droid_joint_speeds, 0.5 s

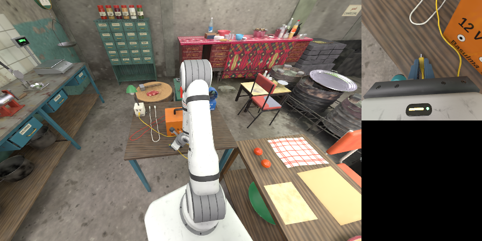R joints 19 40 139 124 33 1, 472 -35 18, 45 33 -83, 58 -81 0, 12. Torso joints 523. Base. Camera -2 115 757, 64 -30 -71, -42 -91 0

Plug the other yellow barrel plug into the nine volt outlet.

[0.18, -0.25, 0.03, -0.17, -0.10, 0.48, 1.00, 0.000, 0.000, 0.000, 0.000]
